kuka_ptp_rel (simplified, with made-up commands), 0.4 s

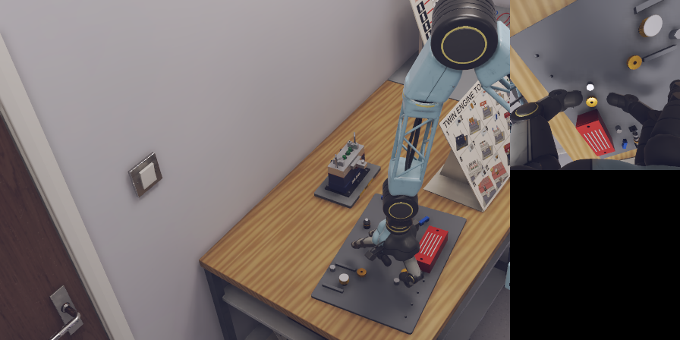R joints -32 36 -3 135 -5 6 50, 465 213 50, 6 -1 -100, 96 -26 6, 39, tips 0 -32 158, 30 124 157, 0 30 160, -30 125 157. Torso joints 557. Camera -174 1180 1424, 58 -50 -65, -73 -66 -14

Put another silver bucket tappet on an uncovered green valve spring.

PTP_REL {A1 -0.50, A2 0.23, A3 -0.13, A4 0.18, A5 0.22, A6 -0.39, A7 0.20}
GRIP(38.9)
